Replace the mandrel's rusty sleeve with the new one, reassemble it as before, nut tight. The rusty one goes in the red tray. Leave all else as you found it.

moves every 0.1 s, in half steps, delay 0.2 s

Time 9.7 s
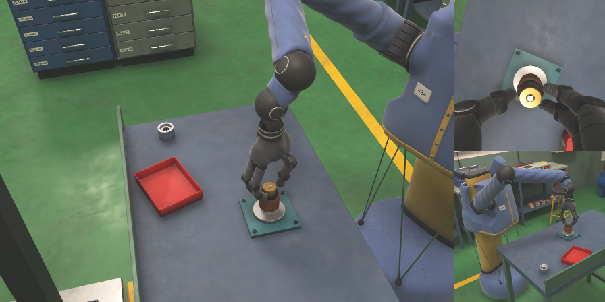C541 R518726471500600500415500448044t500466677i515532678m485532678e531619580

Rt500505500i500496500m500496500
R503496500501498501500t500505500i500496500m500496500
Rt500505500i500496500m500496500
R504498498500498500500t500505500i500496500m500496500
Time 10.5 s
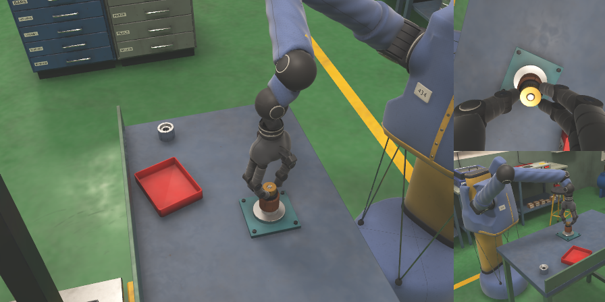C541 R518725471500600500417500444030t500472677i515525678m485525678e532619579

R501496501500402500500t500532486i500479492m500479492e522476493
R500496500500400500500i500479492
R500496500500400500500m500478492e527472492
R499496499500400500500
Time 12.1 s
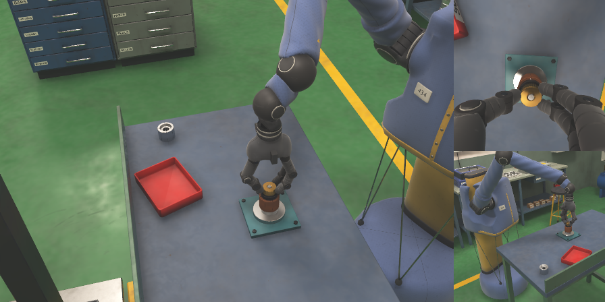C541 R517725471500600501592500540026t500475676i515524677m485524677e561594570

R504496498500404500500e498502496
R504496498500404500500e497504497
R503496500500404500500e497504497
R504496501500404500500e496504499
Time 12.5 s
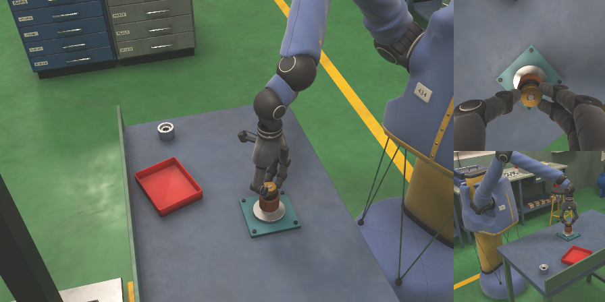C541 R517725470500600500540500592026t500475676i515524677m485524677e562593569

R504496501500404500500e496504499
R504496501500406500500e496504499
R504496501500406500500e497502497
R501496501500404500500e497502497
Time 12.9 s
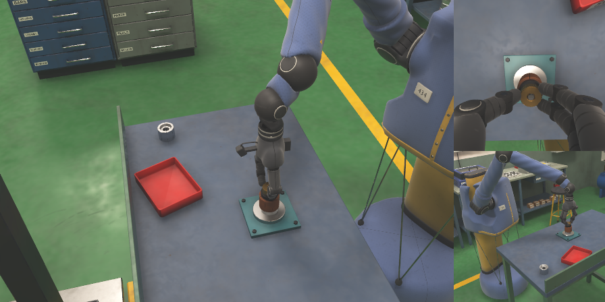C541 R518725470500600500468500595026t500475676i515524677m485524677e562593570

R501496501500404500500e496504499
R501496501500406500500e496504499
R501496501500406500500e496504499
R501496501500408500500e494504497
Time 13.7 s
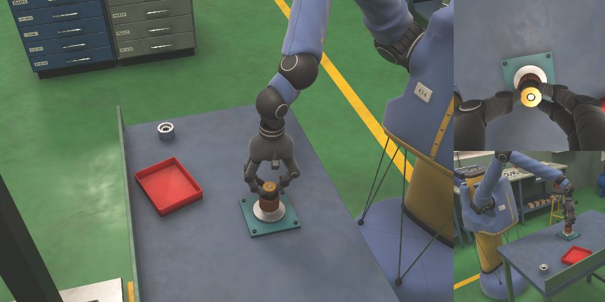C541 R518725471500600500400500496026t500475676i515524677m485524677e563592570

Rt500519493i500485495m500485495e482512502
R500496500500504500500t500505499i500496499m500496499
Rt500499500i500501500m500501500e478516504
R501496499500510500500t500498500i500503500m500503500
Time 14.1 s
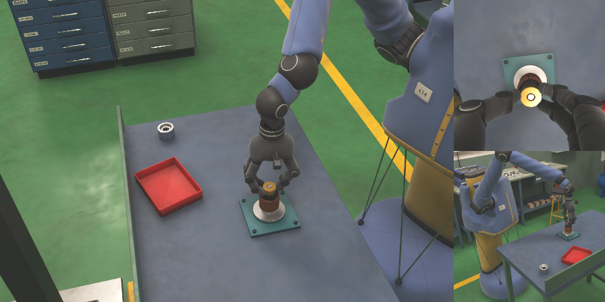C541 R518725471500600500400500496027t500475676i515524677m485524677e561593571

R501498499500548500500t500498499i500504500m500504500
R503498497500586500500t500498499i500504500m500504500
R503498497500594500500e465526506
R503498497501588501500t500499500i500501500m500501500
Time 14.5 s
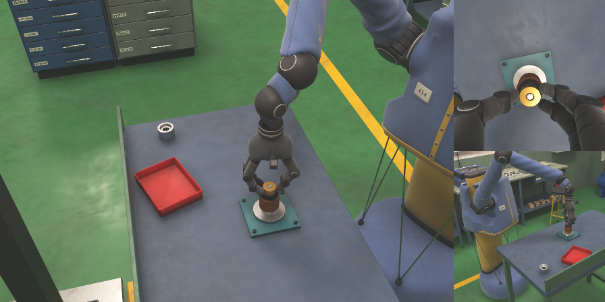C541 R518725471500600500402500521033t500471676i515527677m485527678e555597573

R504496498501586501500t500499500i500501500m500501500
R504498498500592500500
R501498499500600500500t500499500
R500498500501602501500i500501500e465532503
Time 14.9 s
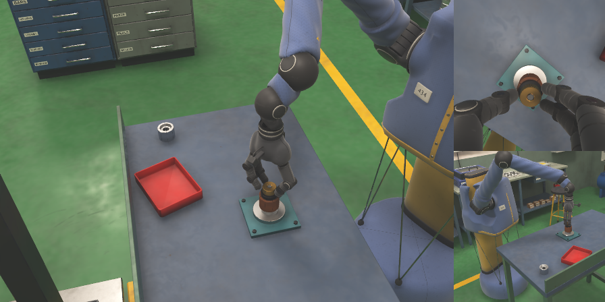C541 R518725471500600500438500579037t500470676i515529678m485529678e548602576

R501498499501600501500t500499500
R503498497500600500500m500501500
R501498499500600500500e468534503
R501498501501600501500
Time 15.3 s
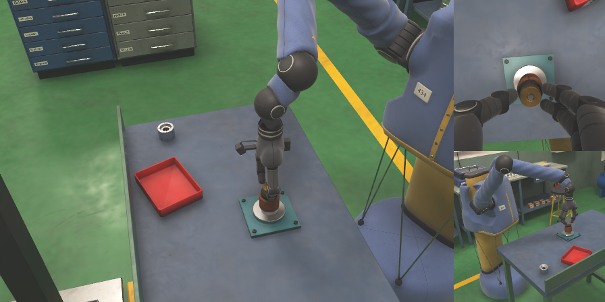C541 R518725470500600500511500599038t500469676i515530678m485530678e540609577

R503496500501600501500
R503498500500600500500
R501500501500600500500e473532500
R500500503501600501500
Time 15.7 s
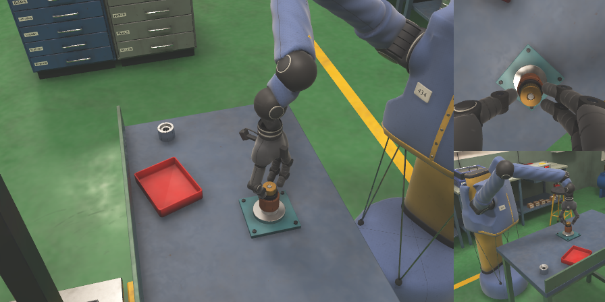C541 R517724471500600500577500564039t500468676i515530678m485531678e534616579

R503496500501598501500
R504498501500596500500e477530498
R504498501500596500500
R504498501500596500500
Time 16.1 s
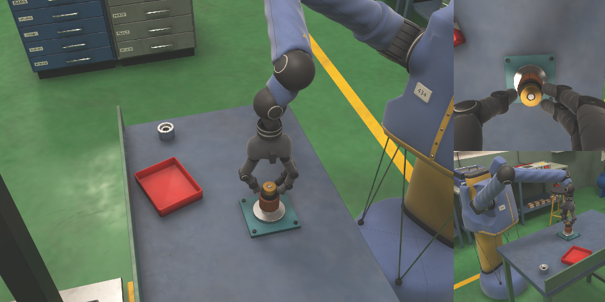C541 R517725471500600500600500493039t500468676i515530678m485531678e529622580

R503498500500596500500e483528498
R503498500500596500500
R506498500501596501500
R506496500500594500500e490516496
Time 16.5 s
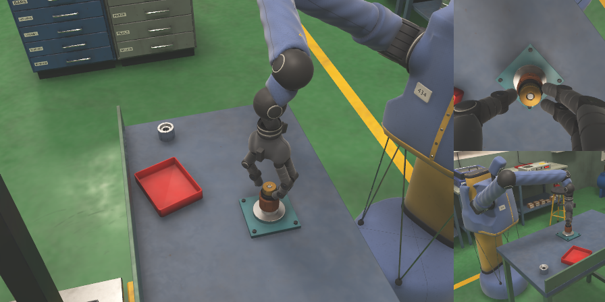C541 R517725472500600500569500428039t500468676i515530678m485531678e525627580

R506498500500590500500e497506497
R506496500500586500500e500502497
R504498498500586500500e506492497
R503498500500586500500
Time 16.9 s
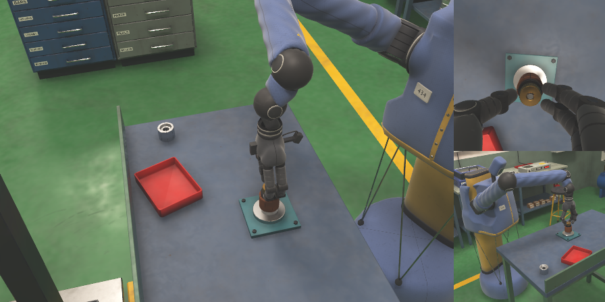C541 R518725472500600500506500400039t500468676i515530678m485531678e524629580

R506498500500584500500e490516496
R503500500500584500500
R504496498501586501500e501502496
R503498500501572501500e510488495
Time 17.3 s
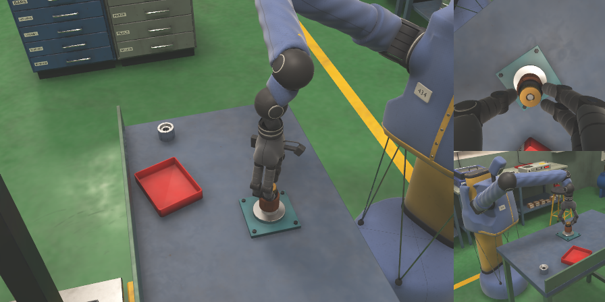C541 R518725471500600500444500417039t500468676i515530678m485531678e523630580

R504496498500538500500
hold
hold
hold
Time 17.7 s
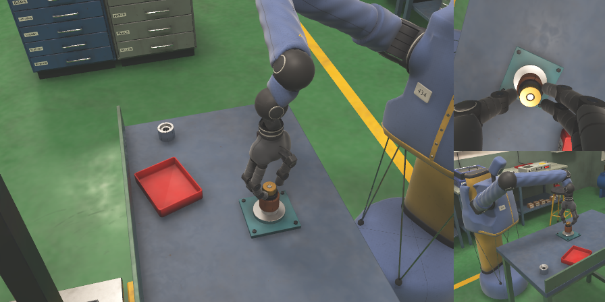C541 R518725471501600500415501447039t500468676i515530678m485531678e524629580

Rt500504500i500496500m500496500e504492498
hold
Rm500496500e511486497
R503498500499498501500t500503500i500496500m500496500
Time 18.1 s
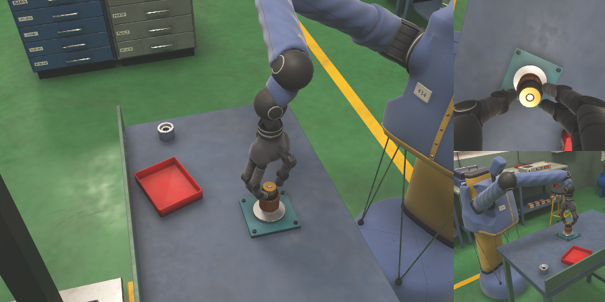C541 R518725471501600500415501447036t500470676i515529678m485529678e525627580

Rt500499500i500496500m500496500
R503498500500498500500m500501500
R503498500500492500500t500505499i500497499m500496499e494510495
R503498500500482500500t500517495i500488496m500487496
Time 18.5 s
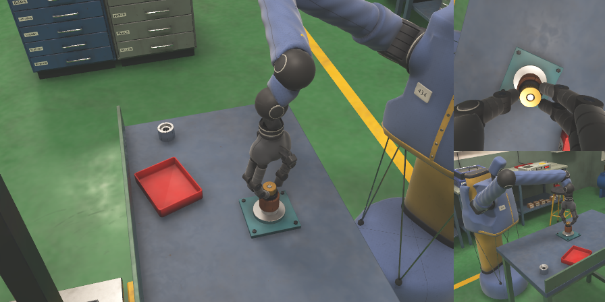C541 R518725471500600499416500446031t500471676i515525678m485526678e526625580

R503498500500452500500t500522492i500485494m500483494
R501498501501422501500i500485495m500485495e513484495
R501498501500408500500t500522491i500484494m500483494
R500496500500404500500t500525489i500482493m500481493e517478496
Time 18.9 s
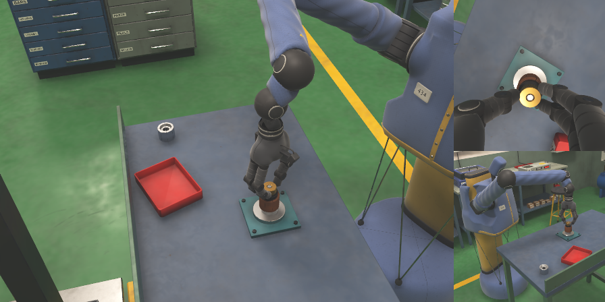C541 R518725471500600500434500425027t500474676i515523677m485524677e527624580

R500496500500404500500t500527488i500479492m500478492
R500496500500402500500e522474493
R499496499500400500500
R499496499500400500500e524474492
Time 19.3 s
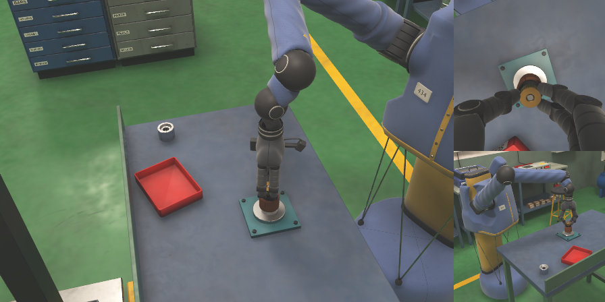C541 R518725472500600500500500400026t500475675i515523677m485524677e532618580

R499496499500402500500
R500496497500402500500e526474489
R500496497500400500500
R500496497499400501500e531472487
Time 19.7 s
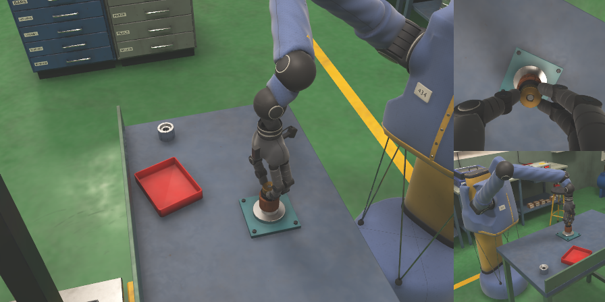C541 R517725472501600500569500428026t500475675i515523677m485524677e538612578

R501496496499398501500
R501496496500396500500e535472483
R501496496500396500500
R501496496500396500500
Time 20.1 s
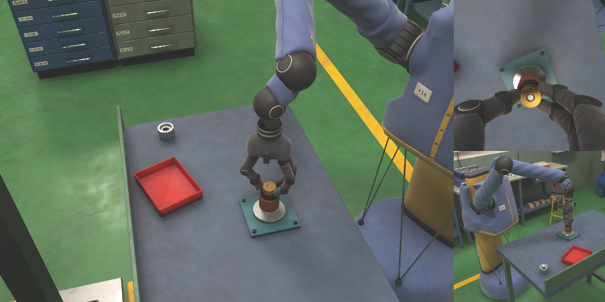C541 R517725471500600500600500497026t500475675i515523677m485524677e545605576

R503496497499396501500e539472481
R504496496499396501500
R504496496500394500500
R504496498500392500500e542476479
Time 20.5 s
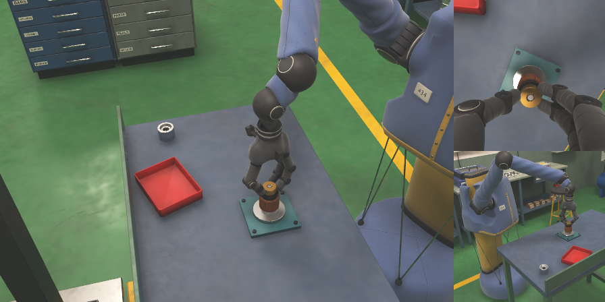C541 R517725471500600500572500569026t500475675i515523677m485524677e554598573

R504496498499396501500
R504496498499400499500e524488489
R504496498499402499500e505498494
R506496500500404500500e497502500
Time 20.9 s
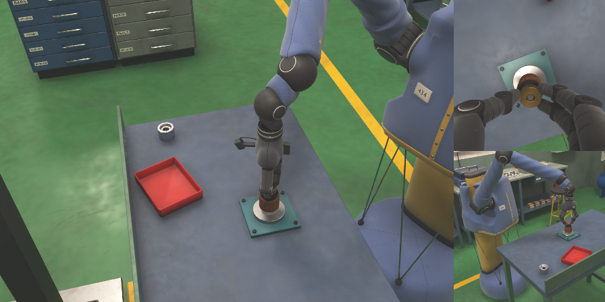C541 R518725471500600500501500600026t500475675i515523677m485524677e562593569

R504496501499406501500e494504500
R504496501500406500500e494504500
R504496501500404500500e494504500
R504496501499404499500e494504500
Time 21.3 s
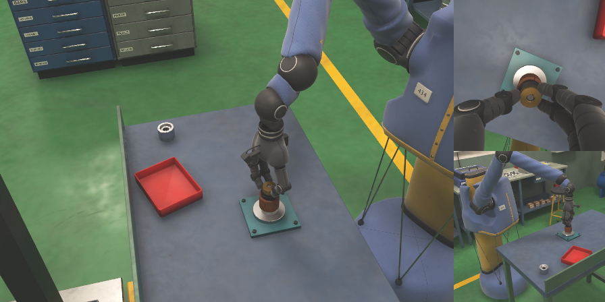C541 R518725471500600500434500575026t500475675i515523677m485524677e563593570

R503496503499406499500e494504500
R503496503500412500500e494506497
R501496501500444500500
hold
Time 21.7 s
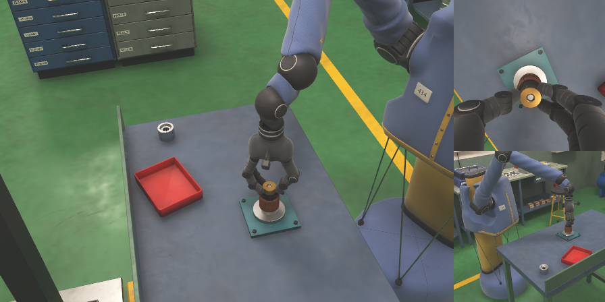C541 R518725471500600500401500512026t500475675i515523677m485524677e563593570

hold
hold
Rt500514495i500490497m500489496e486510498
Rt500501500i500499500m500499500e479514502
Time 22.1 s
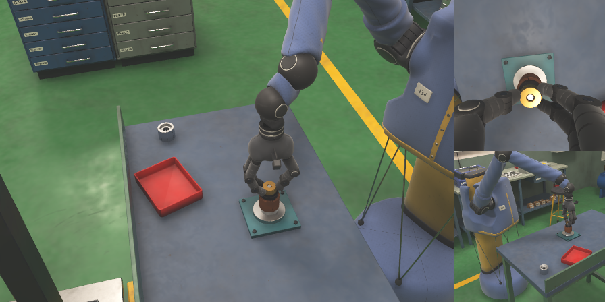C541 R518725471500600500400500496026t500475675i515523677m485524677e563593570

R501496501500504500500t500499500i500501500m500501500e476514502
R503496500500512500500t500498500i500503500m500503500e476516502
R504498498500546500500t500498500i500503500m500503500
R504498498501584501500
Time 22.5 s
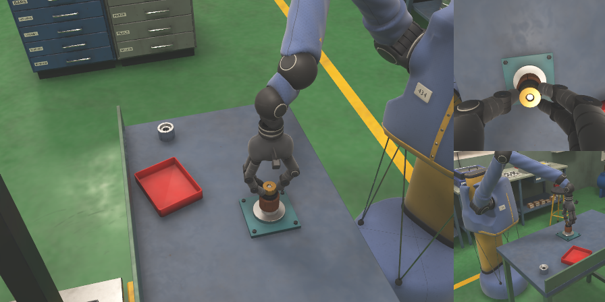C541 R518725471500600499400500498030t500472676i515525677m485526678e559595572

R503498497501596501500t500499499e469524501
R503498497500588500500i500501500m500502500
R503498497500584500500t500500499i500502500
R501498499500592500500t500499501i500502500m500502500e465530503
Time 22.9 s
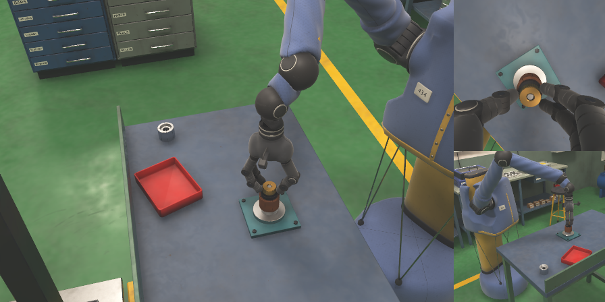C541 R518725471500600500416500554034t500470675i515527677m485528678e552599574

R501498499500600500500i500502500
R501498499501602501500t500498501i500502500
R501498499501602501500t500499501i500502501
R501498499500600500500e468534503
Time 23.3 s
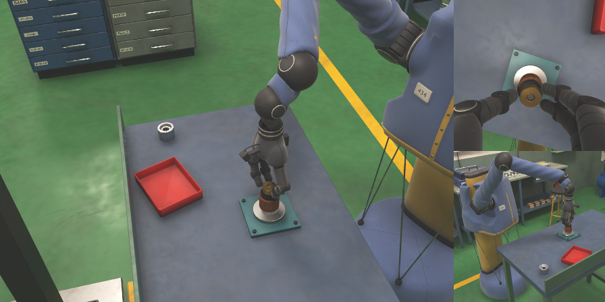C541 R518725471500600499473501596037t500469676i515529677m485530678e544606576

R501498501500600500500
R503498500501600501500
R501498499501600501500
R501498499500600500500e472532498
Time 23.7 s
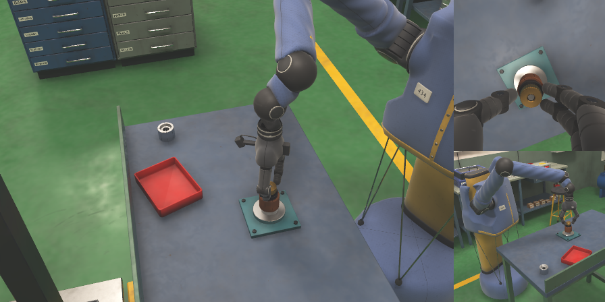C541 R517725471500600500548500588039t500468677i515531678m485530678e537612578

R501498501500600500500
R503498503501600501500
R504498501500598500500e477530498
R503498500500596500500
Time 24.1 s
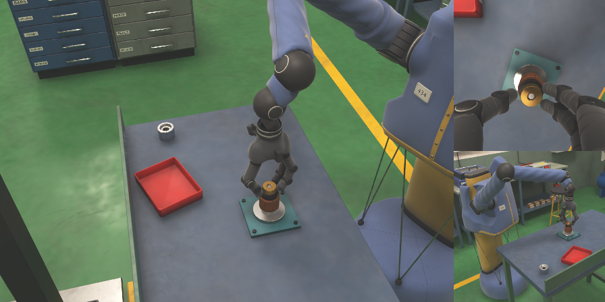C541 R517725471500600500595500530039t500468677i515531678m485530678e531619579

R504496501500596500500
R504498501501596501500e480528498
R503498500501596501500
R506498500500596500500e484526496
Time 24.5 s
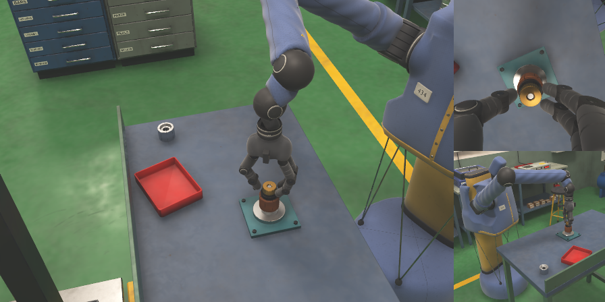C541 R517725471500600500591500458039t500468677i515531678m485530678e527625580

R504500501500596500500
R504496501500594500500e489518498
R504498501500590500500e494508497
R506496500500586500500e498504496
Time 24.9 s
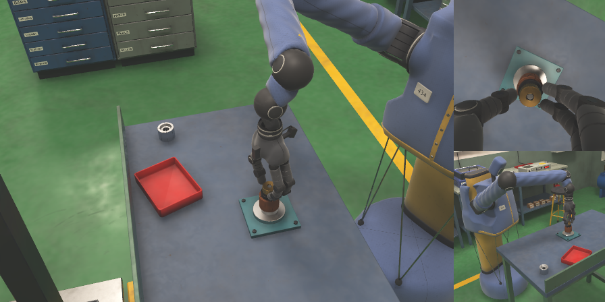C541 R517725472500600500539500408039t500468677i515531678m485530678e524629580

R504498498500586500500e506494497
R504498498500586500500
R506496500500584500500e491514498
R503498500500584500500
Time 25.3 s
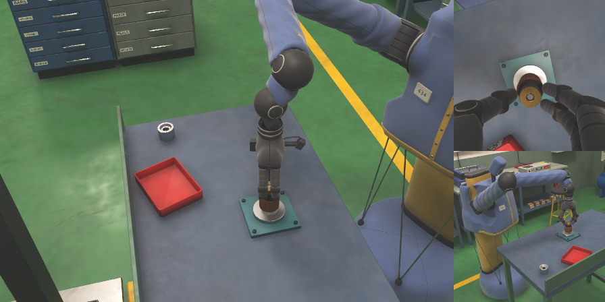C541 R518725471500600500473500404039t500468677i515531678m485530678e524628580

R504498498501586501500e500502497
R504498498501572501500e510488495
R504496498499538501500
hold
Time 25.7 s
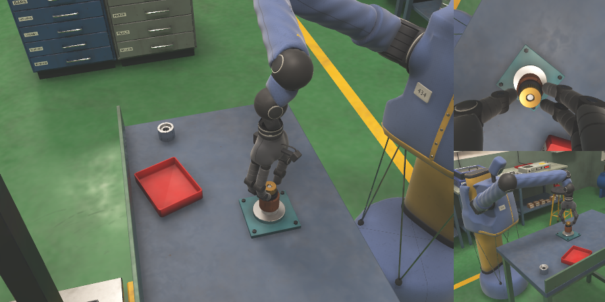C541 R518725471500600500421500438039t500468677i515531678m485530678e524628580

R501498501
hold
Rt500505500i500494500m500496500
Re507490493
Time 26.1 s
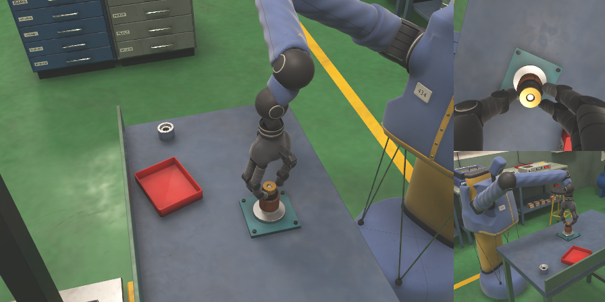C541 R518725471500600499415500447039t500468677i515531678m485530678e524629580

Rt500505500i500494500m500496500e512484492
Rt500501500i500494500m500496501e514480494
R503498500500498500500i500499500m500496501e514480494
Rt500510497i500493498m500494498e511486494
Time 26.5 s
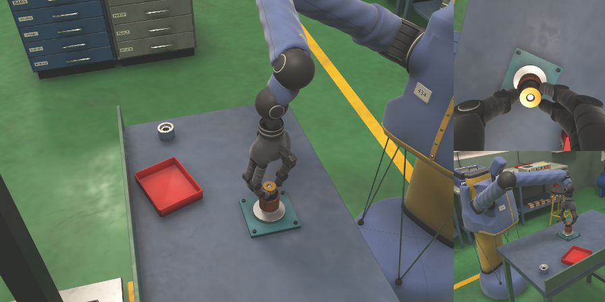C541 R518725471500600500416500446031t500472677i515526679m485527678e525628580

R503496500500496500500t500522492i500485495m500487495e497506494
R503498500500492500500t500531486i500476491m500478491e491516498
R501498499500474500500i500476490m500478491e498504496
R500496500500440500500t500530486i500476490m500477491
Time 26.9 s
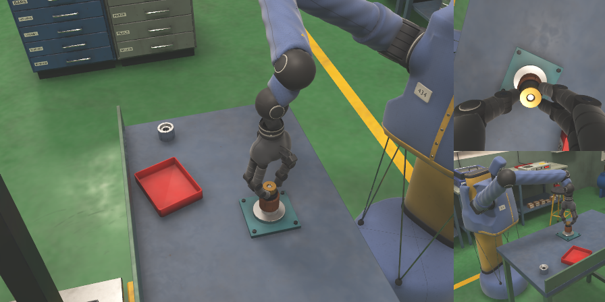C541 R518725471500600500417500444027t500474676i515524678m485525678e526626580

R500496500500414500500e514482497
R500496500500406500500i500477491
R500496500500404500500e520476494
R500496500500402500500
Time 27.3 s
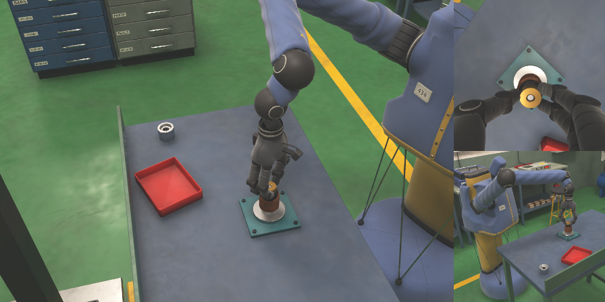C541 R518725472501600500452500412026t500475676i515523678m485524678e529622580

R499496499499400501500e522474493
R499496499499400501500
R500496497500400500500
R500496497500400500500e528472488
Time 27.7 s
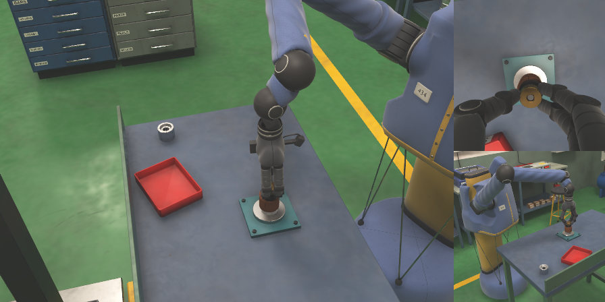C541 R518725472500600500525500403026t500475676i515523678m485524678e533616580

R500496497500400500500
R500496497499400501500
R501496496499400501500e531472487
R501496496500398500500
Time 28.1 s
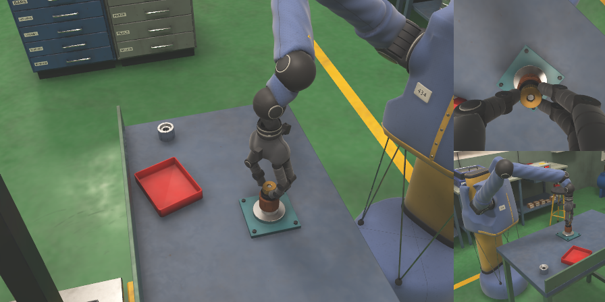C541 R517725472501600500585500447026t500475676i515523678m485524678e539610578

R501496496500396500500e535470483
R503496497500396500500
R503496497499396501500
R504496496499396501500e539474484
